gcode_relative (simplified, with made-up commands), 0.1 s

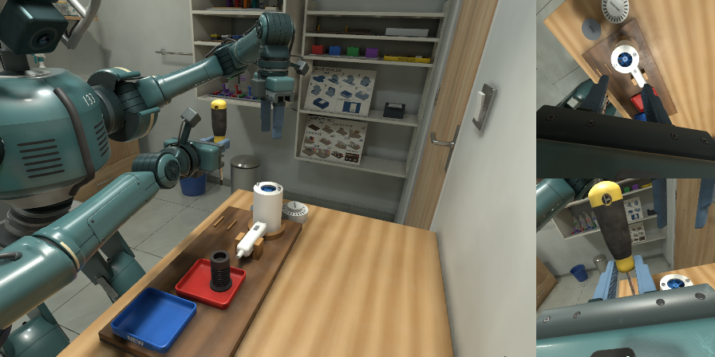R 340 189 271, -1 100 -7, 100 1 -1, 26. L 439 260 297, 0 0 -100, 73 -69 1, 50. Base. Camera 691 -402 508, -32 84 -43, 93 37 3

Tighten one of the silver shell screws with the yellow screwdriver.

T1 G91 G1 X0.0 Y0.0 Z0.0 A0.0 B0.0 C0.0 S11.8
T2 G91 G1 X-2.4 Y-1.6 Z23.3 A0.2 B0.1 C12.2 S50.4
